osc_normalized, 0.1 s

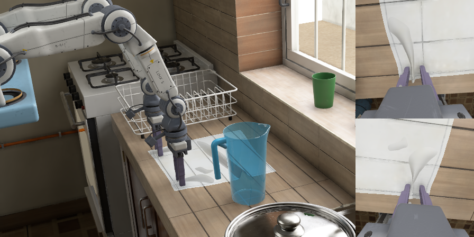R 740 -143 13, 0 0 -100, 2 -100 0, 22. L 735 92 13, 1 0 -100, 2 -100 0, 24. Camera 368 -1581 807, 24 90 -37, 95 -29 -9

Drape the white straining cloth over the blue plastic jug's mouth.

[0.000, 0.015, 0.000, 0.000, 0.000, 0.000, 0.58, 0.000, -0.014, 0.000, 0.000, 0.000, 0.000, 0.55]
